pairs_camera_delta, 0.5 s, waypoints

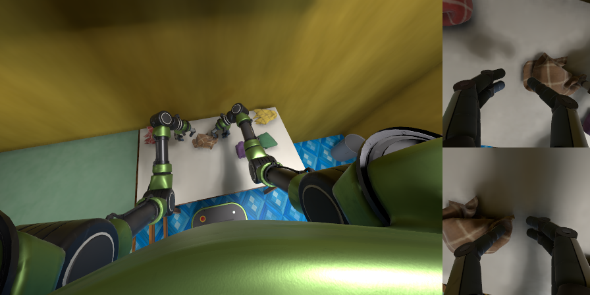R -10 -78 963, -19 48 86, 96 -8 26, 35, tips 0 -27 145, 12 25 147, -12 25 146. L -208 -65 875, -4 33 94, 94 -29 15, 36, tips 0 27 146, 12 -26 146, -12 -26 147. Base. Head -11 63. Camera 853, 0 -45 -89

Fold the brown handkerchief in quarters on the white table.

R: position x=+39 y=-37 z=-57 rotation rx=-2.4 ry=+6.0 rz=+12.1 grip=+2 thumb thumb_x=+0 thumb_y=-1 thumb_z=+1 index index_x=+0 index_y=+1 index_z=+0 middle middle_x=+0 middle_y=+2 middle_z=+0 | L: position x=+0 y=+0 z=+0 grip=+1 thumb thumb_x=+0 thumb_y=+0 thumb_z=+0 index index_x=+0 index_y=-1 index_z=+0 middle middle_x=+0 middle_y=+0 middle_z=+0 | head pan=-0.1 tilt=+0.0
